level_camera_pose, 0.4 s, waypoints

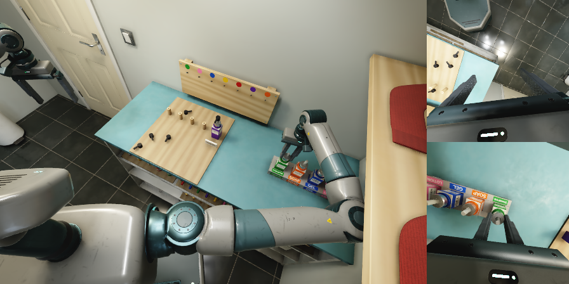R 374 759 448, 0 100 0, -95 0 31, 35. L -635 587 602, 0 100 0, -99 0 -11, 128. Base. Camera 894, 3 82 57, 100 -4 0
R594690362500600500405500531035 L341647400500600500401500489128 B500500500

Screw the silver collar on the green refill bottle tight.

R594690362500600500480500598029 L341647401500600500401500489128
